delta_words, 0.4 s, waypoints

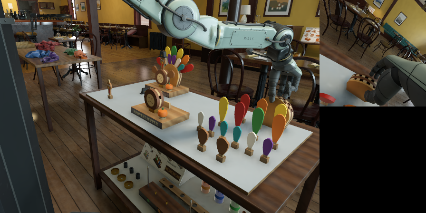R 466 279 803, 0 100 0, 84 0 55, 48, tips 20 23 148, 30 89 150, 8 91 150, -13 48 79. Base. Camera 420, 0 38 93, 100 -1 0

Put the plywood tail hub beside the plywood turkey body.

R down 19 tipaway 0 open 2t500499500i500500500m500500500r500500501 B500500500
